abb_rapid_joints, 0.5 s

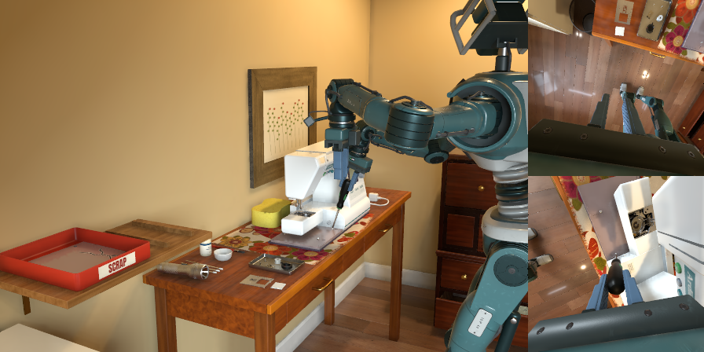R joints 47 27 -50 99 -142 99 144, 520 -143 948, 31 -3 -95, 95 -9 31, 25. L joints 92 77 -80 123 97 -99 46, 358 328 1095, 1 0 -100, 1 -100 0, 24. Torso joints 468. Base. Camera -138 1598 1382, 48 -85 -21, -87 -49 -2
T_ROB_R: MoveAbsJ [47.3,26.6,-50.4,98.5,-141.9,98.7,144.0], vmax, fine, tool0;
T_ROB_R: g_MoveTo 25.3;
T_ROB_L: MoveAbsJ [91.9,77.2,-79.9,122.5,96.8,-99.4,46.3], vmax, fine, tool0;
T_ROB_L: g_MoveTo 24.3;
Set_torso [468.3];
Set_base [0.0,0.0,0.0];

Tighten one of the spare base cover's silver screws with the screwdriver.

T_ROB_R: MoveAbsJ [51.8,29.4,-56.3,98.6,-136.5,96.1,119.0], vmax, fine, tool0;
T_ROB_R: g_MoveTo 0.3;
T_ROB_L: g_MoveTo 24.8;
